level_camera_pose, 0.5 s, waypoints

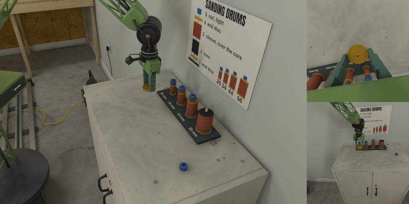R -13 572 893, -1 100 0, -40 -1 92, 54. Base. Camera 656, 1 59 81, 100 -1 0
R497643473499600500460499592054 B500500500

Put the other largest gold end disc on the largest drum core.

R533629442500600500460500592046
